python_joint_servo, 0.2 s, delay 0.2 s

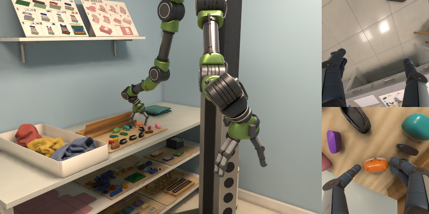R joints 63 10 60 -26 -100 -40, 196 -557 34, 0 1 -100, 94 -35 -1, 67, tips 0 -43 145, 12 42 147, -12 41 146. L joints 65 32 67 -39 -113 -76, 254 740 271, 0 0 -100, -100 0 0, 126, tips 0 75 145, 12 -74 147, -12 -74 147. Torso joints 815. Base. Camera 732 1392 632, -33 -92 -23, -94 34 -1
right.servo_j([1.105, 0.167, 1.039, -0.460, -1.744, -0.704])
right.gripper.move(0.067)
right.move_thumb(0.000, -0.043, 0.145)
right.move_index(0.012, 0.042, 0.147)
right.move_middle(-0.012, 0.041, 0.146)
left.servo_j([1.133, 0.553, 1.176, -0.685, -1.972, -1.331])
left.gripper.move(0.126)
left.move_thumb(0.000, 0.075, 0.145)
left.move_index(0.012, -0.074, 0.147)
left.move_middle(-0.012, -0.074, 0.147)
torso.move(0.815)
base.move(0.000, 0.000, 0.000)

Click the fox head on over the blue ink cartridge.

right.servo_j([1.183, 0.209, 1.023, -0.196, -1.912, -0.291])
right.gripper.move(0.068)
right.move_middle(-0.012, 0.042, 0.146)
